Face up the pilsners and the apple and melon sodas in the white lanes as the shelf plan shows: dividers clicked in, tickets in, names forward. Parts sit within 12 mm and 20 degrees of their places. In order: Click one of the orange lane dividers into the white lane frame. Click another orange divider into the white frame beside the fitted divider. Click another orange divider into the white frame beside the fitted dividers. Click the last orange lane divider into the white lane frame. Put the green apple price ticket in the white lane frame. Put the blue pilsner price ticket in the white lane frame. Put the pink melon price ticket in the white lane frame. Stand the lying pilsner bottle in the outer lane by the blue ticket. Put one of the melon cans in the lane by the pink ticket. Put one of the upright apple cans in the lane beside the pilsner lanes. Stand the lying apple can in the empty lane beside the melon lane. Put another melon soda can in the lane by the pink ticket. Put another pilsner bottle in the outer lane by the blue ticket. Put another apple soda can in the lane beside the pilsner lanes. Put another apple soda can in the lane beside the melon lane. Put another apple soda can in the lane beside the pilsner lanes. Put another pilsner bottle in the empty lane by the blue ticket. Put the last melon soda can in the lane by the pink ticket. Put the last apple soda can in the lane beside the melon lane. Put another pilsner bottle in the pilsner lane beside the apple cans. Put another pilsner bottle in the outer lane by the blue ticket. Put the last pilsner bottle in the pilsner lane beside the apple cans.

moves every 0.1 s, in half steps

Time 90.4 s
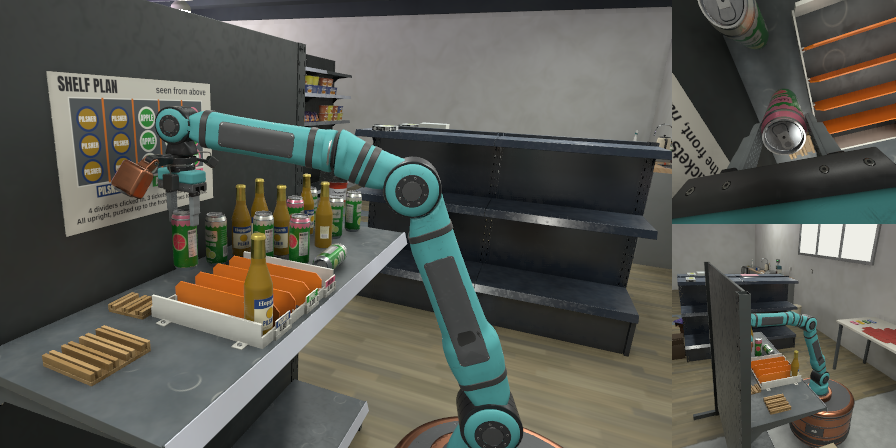C515 R410573515500600500588500452057

R602404498500558500500
R617446497500568500500
R627482497500574500500
R632506494500578500500
R632512494500578500500
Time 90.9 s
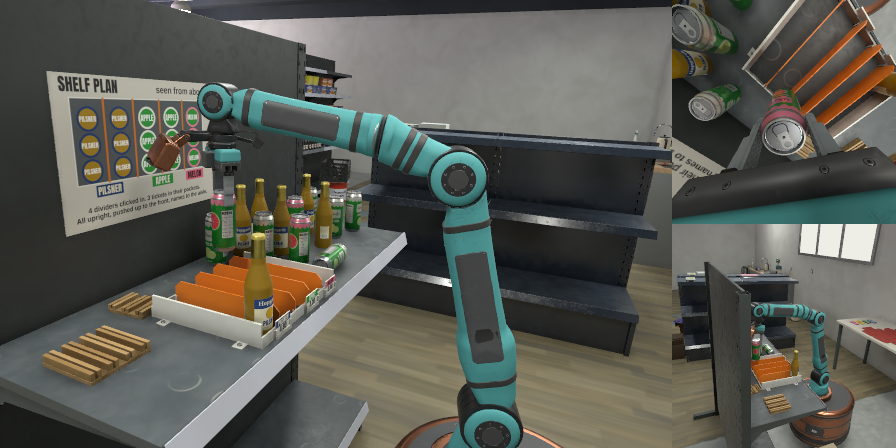C515 R436562515500600500550500414057

R632512494500578500500
R633510497500578500500
R633508497500580500500
R631506496502580500500
R630504494502578498500
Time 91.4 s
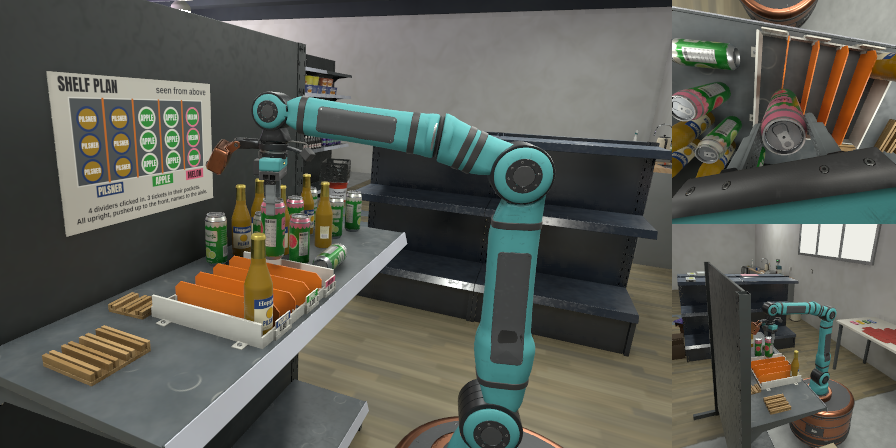C515 R466566514499600500489500401057

R626502493500574498500
R611500494500564500500
R588498498500550500500
R551496498500530498500
hold
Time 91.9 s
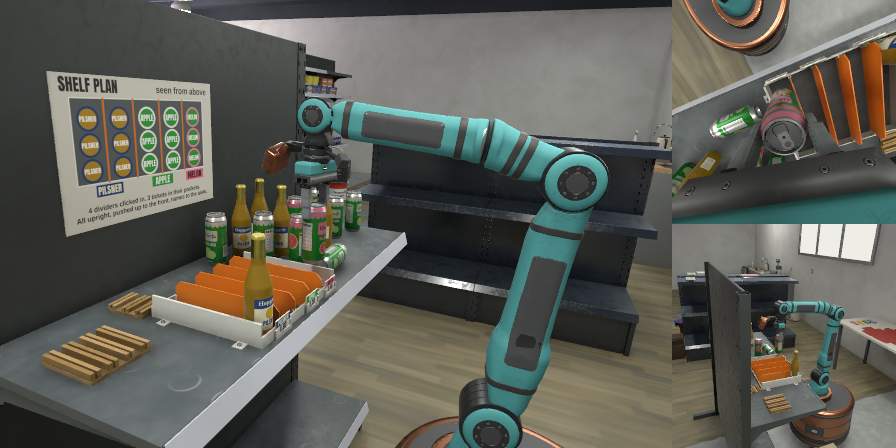C515 R489567513500600500445500416057

hold
hold
hold
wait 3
R502494498
hold
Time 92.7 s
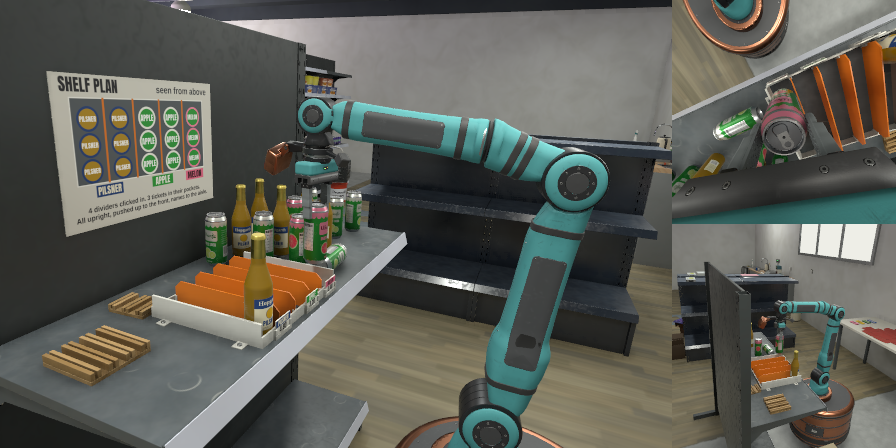C515 R489567513501600500444500417057

hold
hold
R507518497
R509542496502500502500
R511568496
R509576498
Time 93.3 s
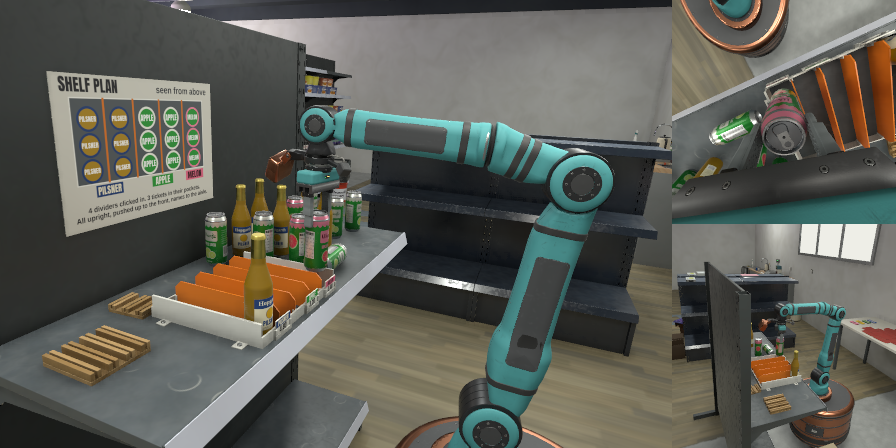C515 R490573512500600500444500417057

R504570499
R502552498
R502530498
R502516500
hold
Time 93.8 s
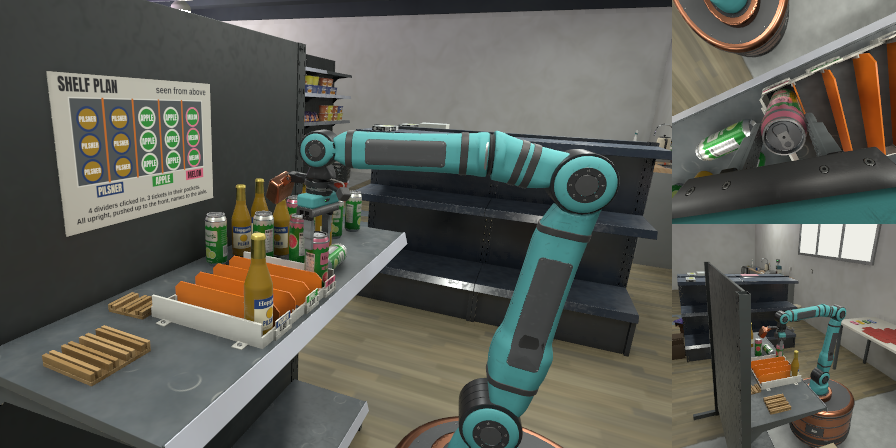C515 R490586512500600500444500417057

R502500500
hold
hold
R502500498500500500510
R502500498500500500507
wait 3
R502498500
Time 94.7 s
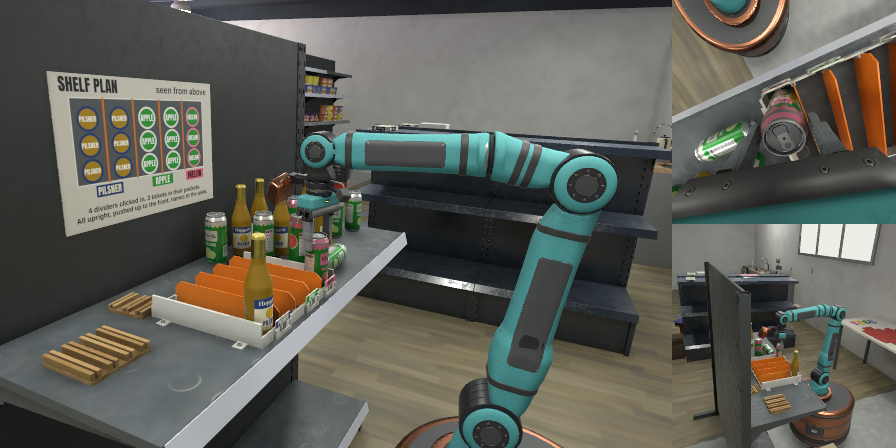C515 R490586512500600500444500417064

R502478500
R502444500
R489416514500492500500
R465408542500478500500
R436428575500462500500
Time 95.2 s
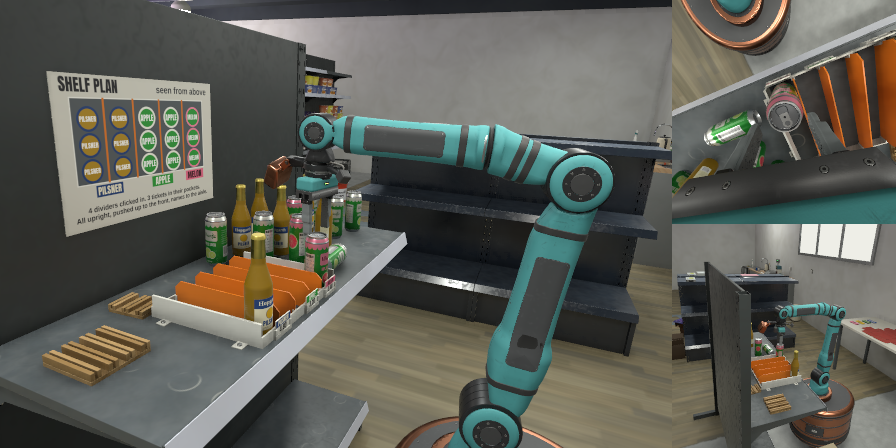C515 R488574515500600500449500414064

R414458601500450500500
R405486615500442500506
R400504620500438500500
R400510622500438500505
R400510622500438500500
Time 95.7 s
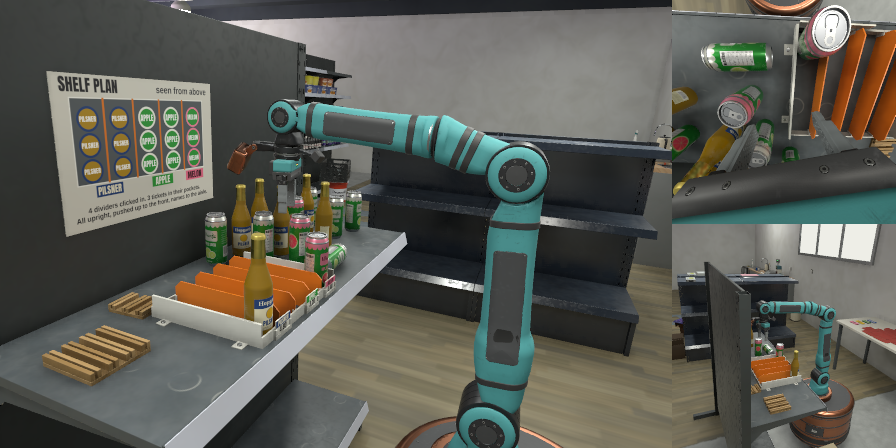C515 R466569540500600500490500400075

R407506614502444500503
R416502601502450500500
R441498572502464502500
R469498541500480502500
hold
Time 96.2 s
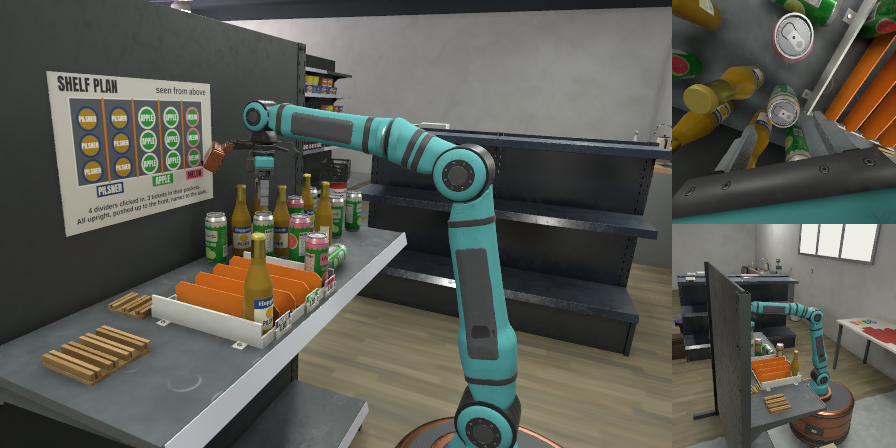C515 R449571560500600500525500403078

hold
R500498498
hold
hold
hold
R501498496
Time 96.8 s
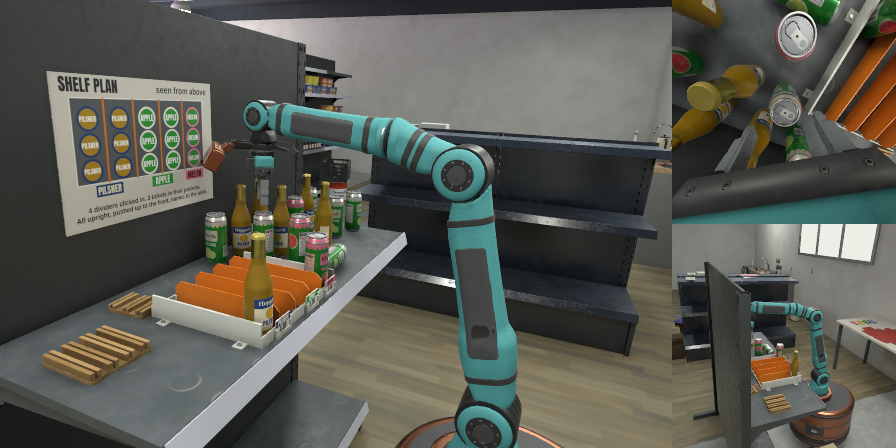C515 R449570560499600500526500403078

hold
hold
hold
R506530499500504500500
R509562498500508498500
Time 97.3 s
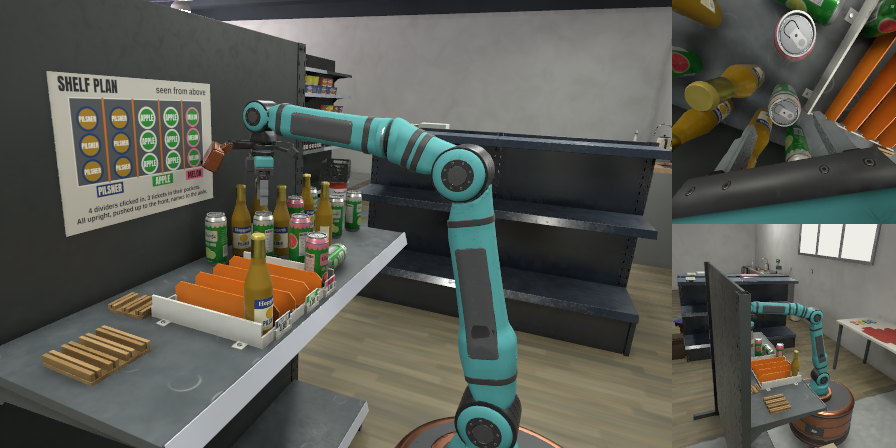C515 R449572560499600500525500403078

R509580498500508498500
R505570497502504500492
R503544496
R503518496500500502478
R502502498500500500500
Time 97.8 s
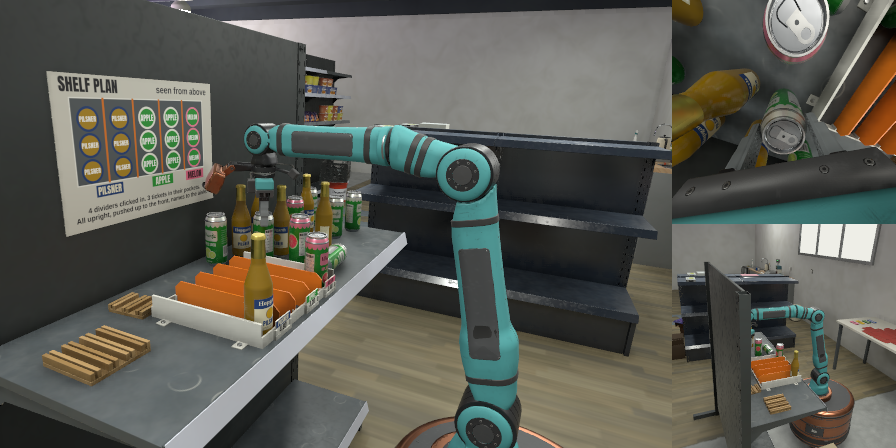C515 R450585560500600500521500402057

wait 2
R502498498500500500490
hold
R502494498
R503474496500502500500
R504448489500506500500
R513418466500518500500
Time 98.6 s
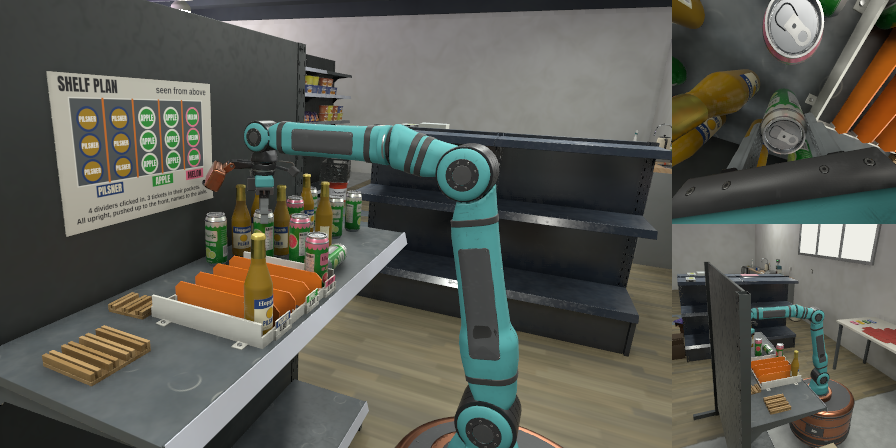C515 R450582559500600500520500402057

R520398441500532500500
R530400412502546500500
R536414393502556500500
R542448376500564500500
R544476366500570500500
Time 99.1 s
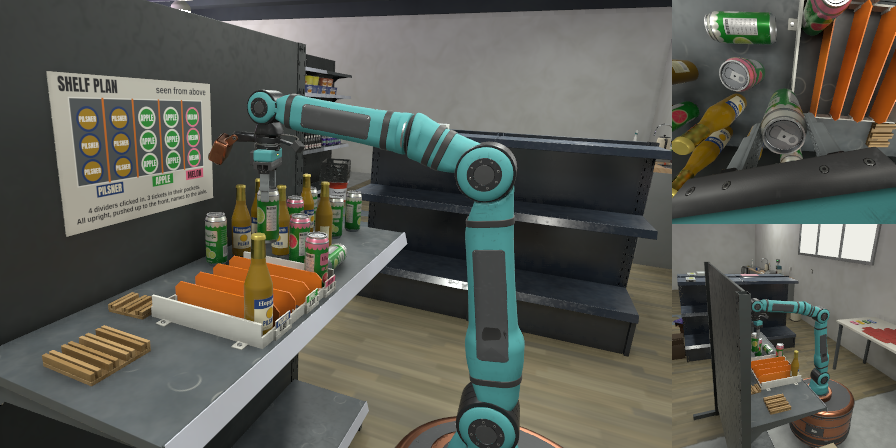C515 R457563540500600501484501401057

R547498361500574500500
R549506359500574500500
R549510361500574500500
R547512361500574500500
R546510362500574500500
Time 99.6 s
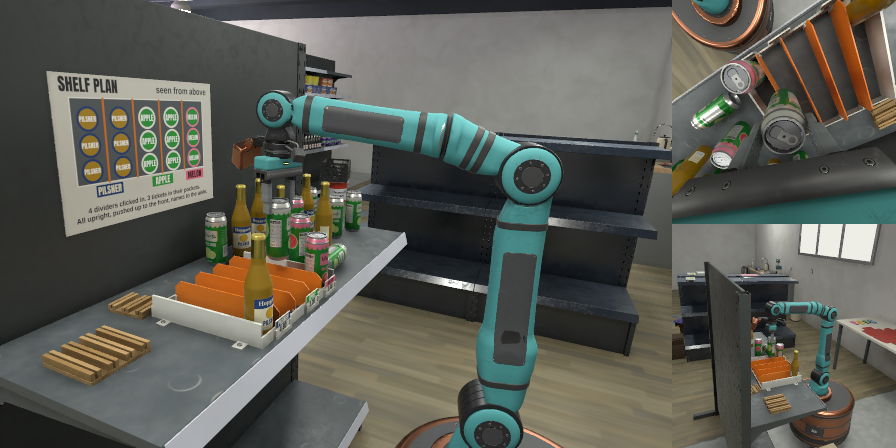C515 R467565508500600501431501427057

R546508364498572500500
R540504382498564500500
R534500405498552500500
R520498443500530500500
hold
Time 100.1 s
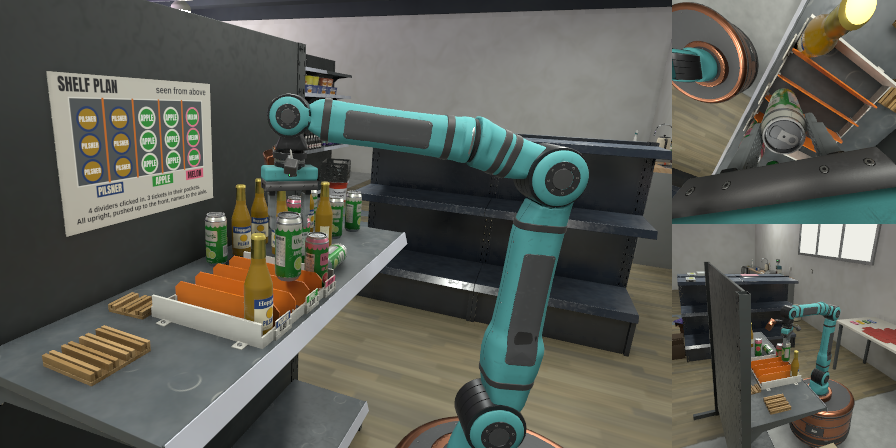C515 R476566484500600501406500466057

hold
R502498500
hold
hold
hold
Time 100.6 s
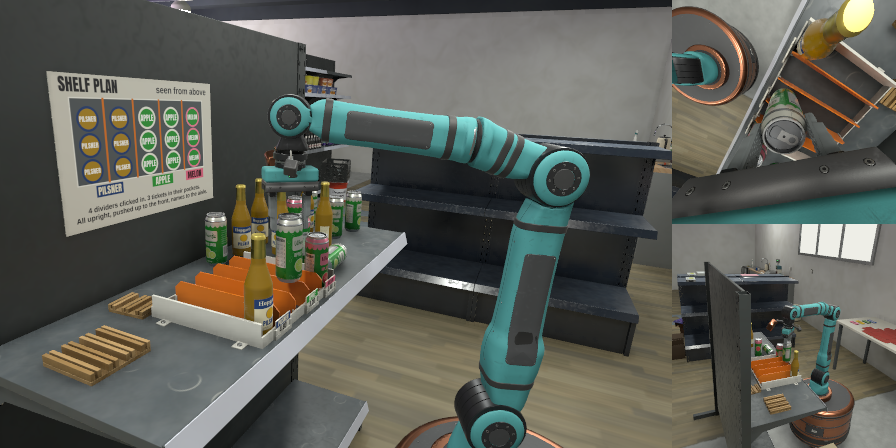C515 R476567483500600501406500466057

hold
R504496503
hold
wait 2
R504518499
R509542498
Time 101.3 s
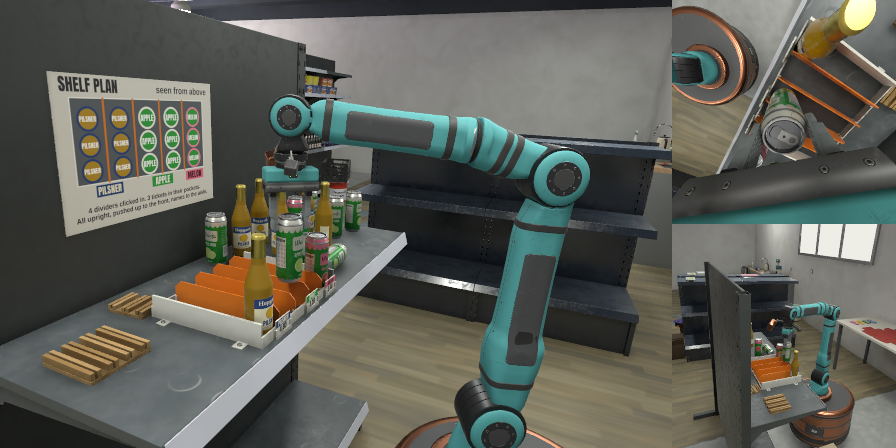C515 R476567483500600501406500466057

R509566498
R507574497
R504568499
R504554499
R504532501
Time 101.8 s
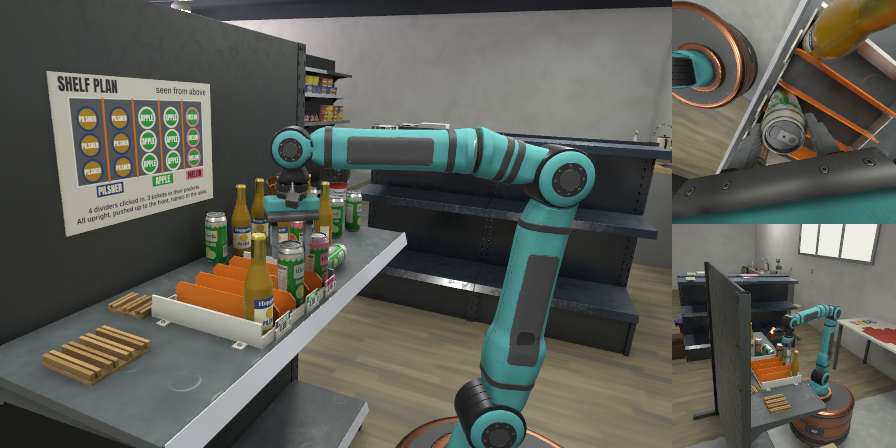C515 R477583483500600500406500466057

R502516500
hold
hold
R502502500500500500510
R502496500500500500507
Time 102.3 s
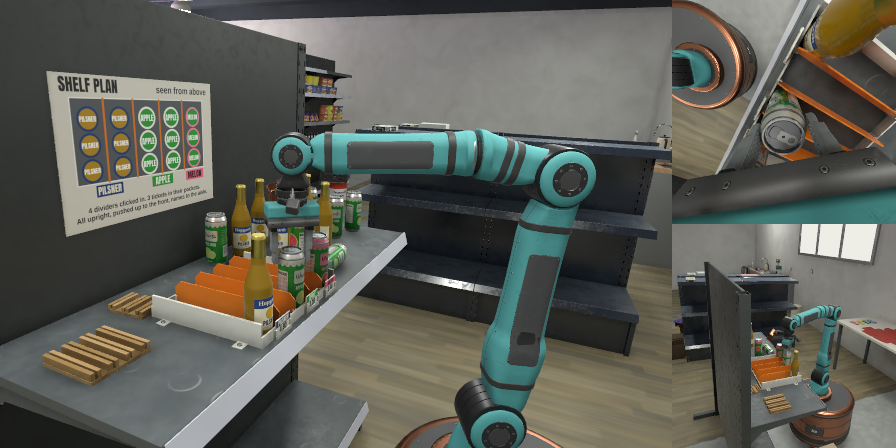C515 R477586483500600500406500466067

R502464500
R504430503500498500500
R511414525505480503500
R518420553511458508500
R523442576516438513500
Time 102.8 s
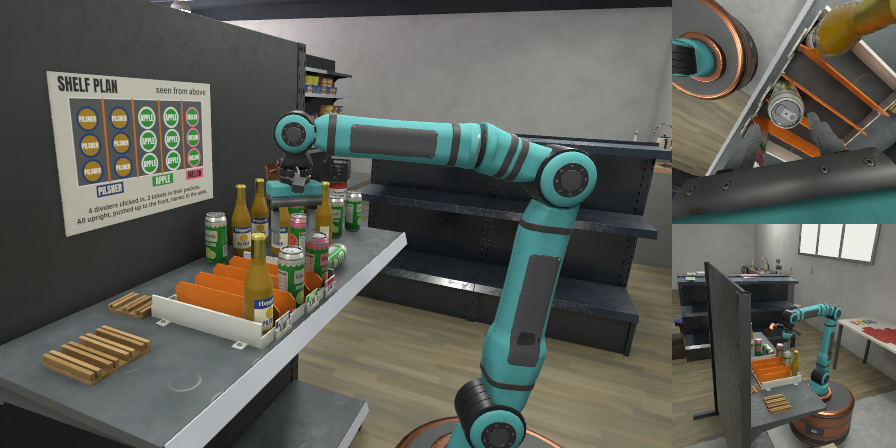C515 R478573487498600503410500456064

R527464589519428516500
R526484593518424520500
R526494595516422522504
R526500593513422525500
R526504591511422527505
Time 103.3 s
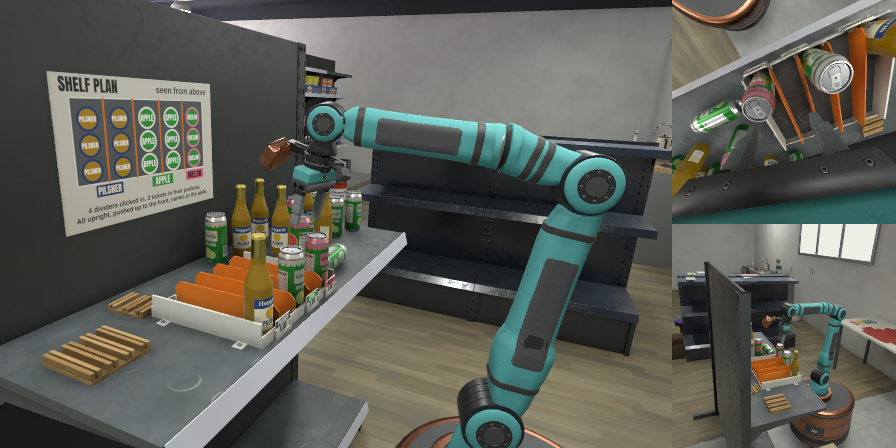C515 R483568507479597508451497413068

R527506587507424528500
R526506585505426527500
R524508580501428527500
R525512577499428526504
R525522577495428525500
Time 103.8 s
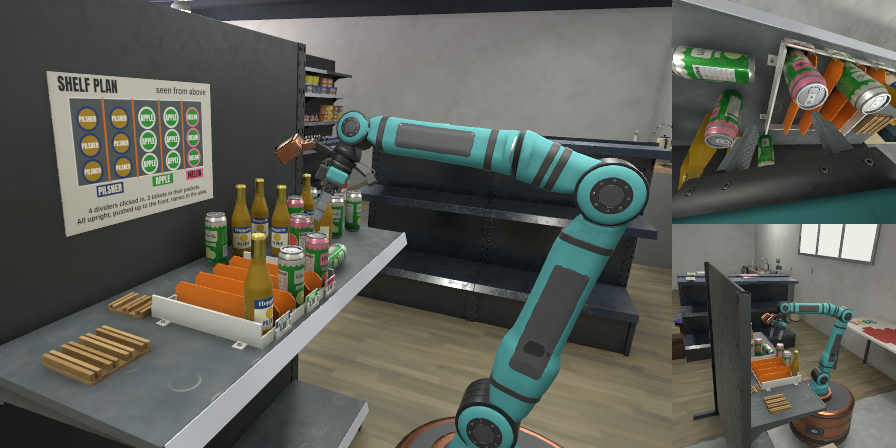C515 R489571526459591491510494401074

R527536577493428523500
R531550578489426522500
R535558579487424522504
R537562579484422519500
R539562577480422516500
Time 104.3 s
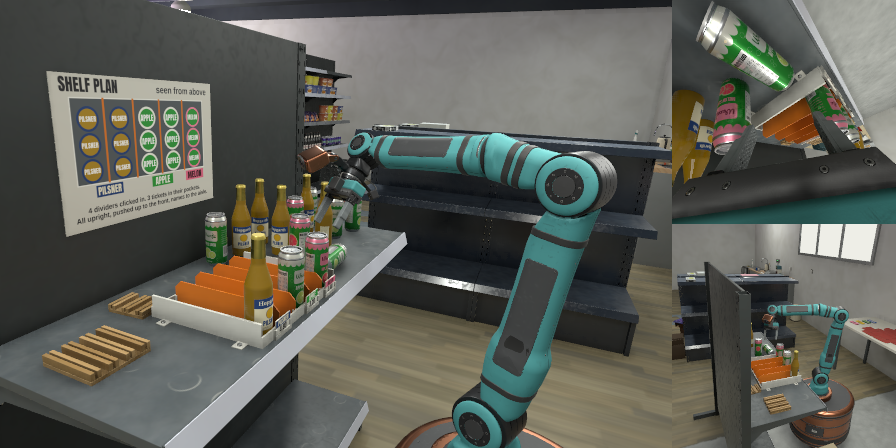C515 R495581544457580458565494424078

R536556573479426512500
R534546564480434508500
R526530544485454503500
R516516522492474500500
hold
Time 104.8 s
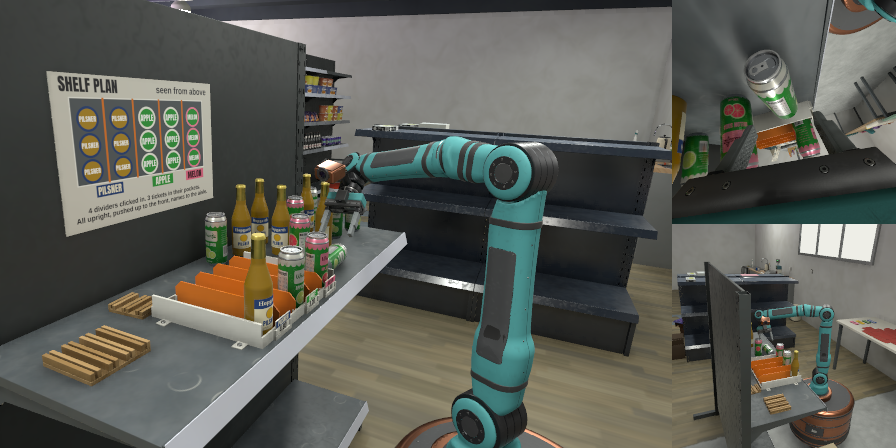C515 R502591558476570433591493460078

hold
hold
hold
hold
R501498496
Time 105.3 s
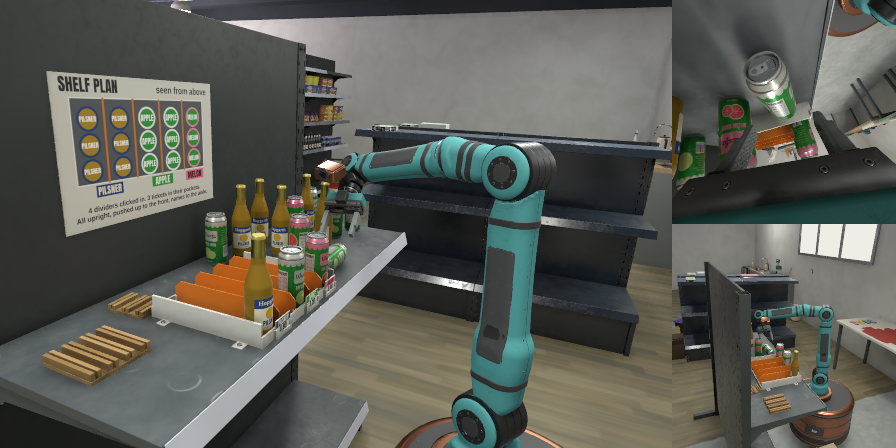C515 R502591558477570433592492461078

R499498494
hold
hold
hold
R500500498
R500520498
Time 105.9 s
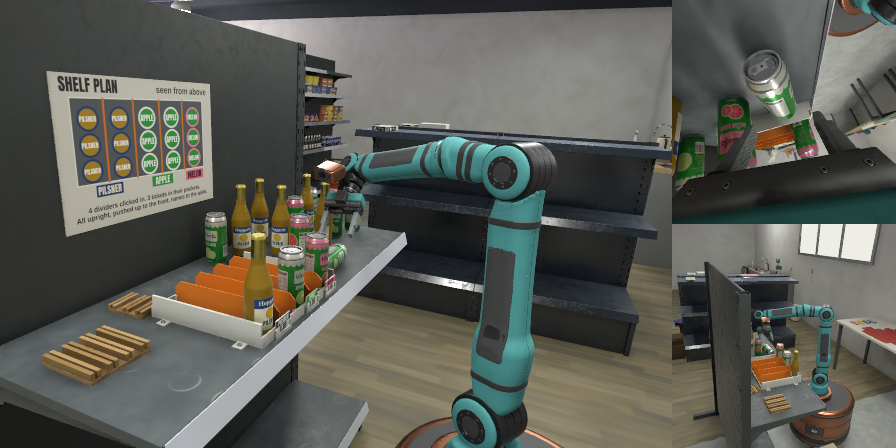C515 R501592557477570433592492461078

R500544498500498500500
R500566498500496500500
R500576500
R500568498
R502554498502500500492
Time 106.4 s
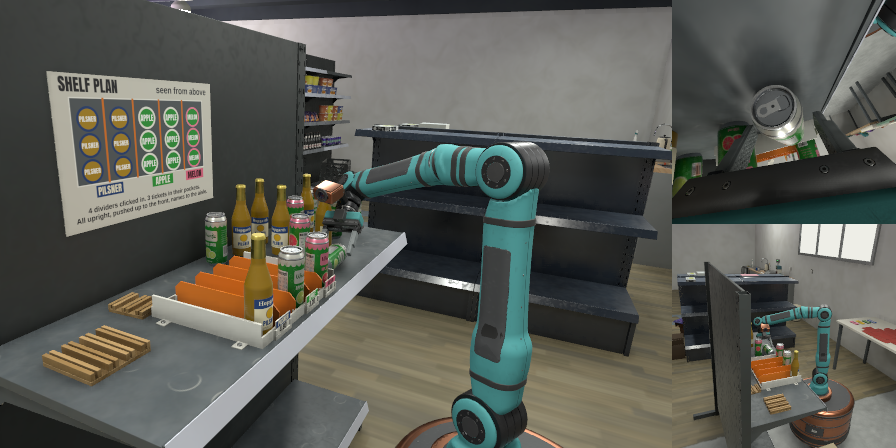C515 R501607557479570432592492463078

R502530498
hold
R500500498
R500498498500500500478
hold
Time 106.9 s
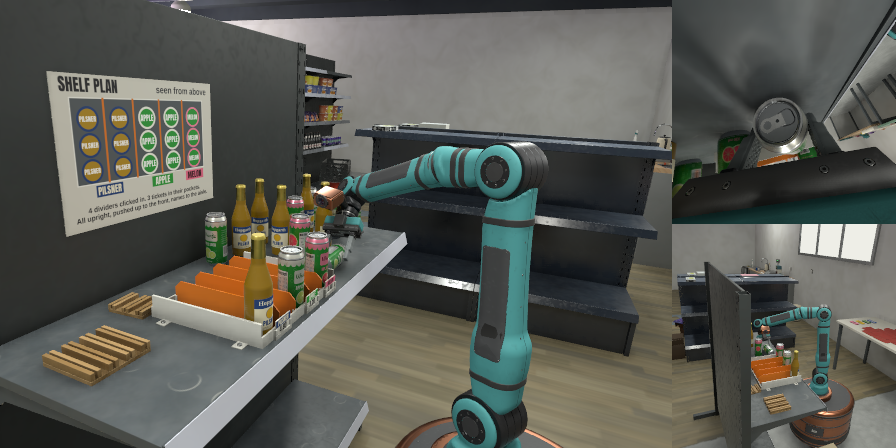C515 R501610558478570432592492462057

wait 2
R500498498500500500490
hold
R500494498
R501474496504498499500
R501448494513494497500
R504428491531484490500
R504420489548476485500
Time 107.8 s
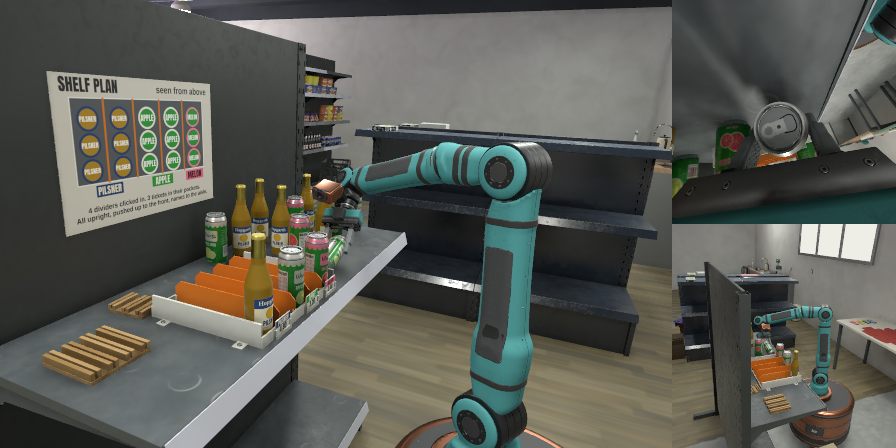C515 R501603557483576438594492466057

R502420488562468484500
R502422488568466485500
R500428490572466488500
R498430489573466492500
R496432491572466496500
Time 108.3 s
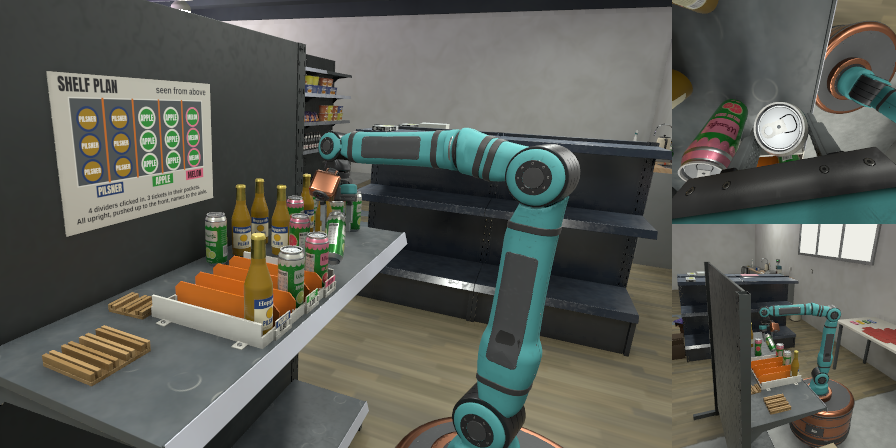C515 R501587555504599485599494487057

R496430491571466500500
R494428491573466505500
R492426490572466508500
R490424490571464512500
R488428487569466514500
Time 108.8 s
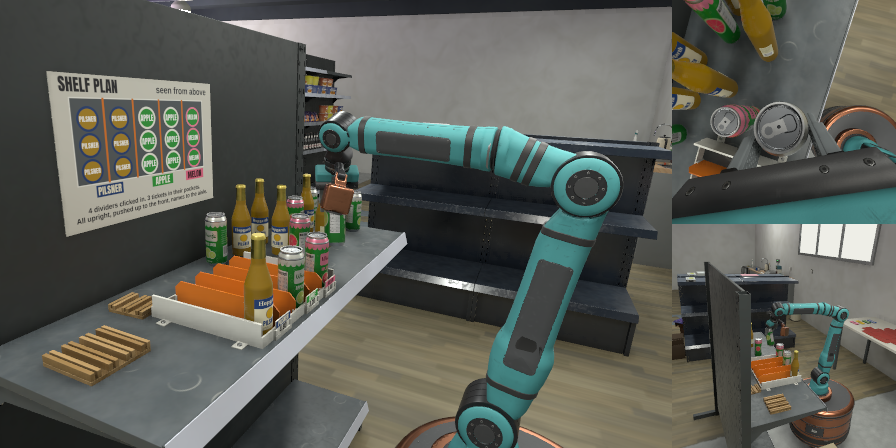C515 R500571554497591542599498512057

R490444488560470516500
R492464488548476514500
R495482493529484510500
hold
hold
